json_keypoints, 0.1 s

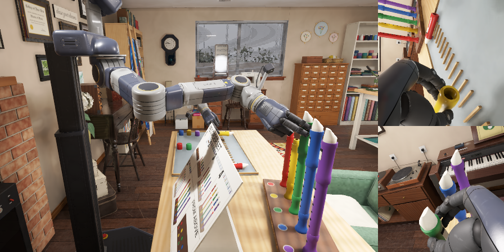R 611 -620 300, 77 -35 -53, -42 -91 -1, 21, tips 16 27 124, 24 62 125, 7 63 125, -10 43 56, -22 42 51. L 632 61 74, 54 -20 -82, 26 96 -7, 21, tips 15 -30 124, 24 -67 125, 6 -66 125, -10 -40 59, -21 -39 53. Base. Camera 128 -1125 496, 26 92 -29, 96 -27 -1
{"right": {"points": [518.6, -578.0, 363.3, 619.8, -601.3, 299.8, 602.8, -638.2, 299.3], "thumb": [16.0, 26.9, 124.2], "index": [24.5, 62.5, 125.2], "middle": [7.1, 62.6, 124.6], "ring": [-9.7, 43.3, 55.6], "little": [-22.0, 41.9, 50.8]}, "left": {"points": [567.0, 85.8, 172.1, 637.1, 81.2, 72.7, 626.4, 41.7, 75.4], "thumb": [15.4, -30.1, 124.1], "index": [23.6, -66.6, 125.1], "middle": [6.2, -65.6, 125.1], "ring": [-9.6, -40.2, 59.2], "little": [-21.1, -39.4, 53.4]}, "base": [0.0, 0.0, 0.000]}

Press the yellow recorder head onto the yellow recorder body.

{"right": {"points": [517.5, -578.7, 367.9, 615.6, -608.5, 304.2, 604.7, -632.2, 303.9], "thumb": [18.6, 56.9, 113.0], "index": [21.7, 46.9, 119.4], "middle": [5.9, 50.0, 119.0], "ring": [-9.9, 42.7, 55.6], "little": [-21.5, 41.5, 51.2]}, "left": {"points": [566.6, 86.2, 189.1, 634.7, 74.0, 90.3, 627.9, 49.2, 92.0], "thumb": [16.6, -50.1, 117.6], "index": [22.7, -56.9, 122.3], "middle": [5.4, -54.8, 120.3], "ring": [-9.7, -41.2, 57.1], "little": [-21.0, -40.3, 52.2]}}
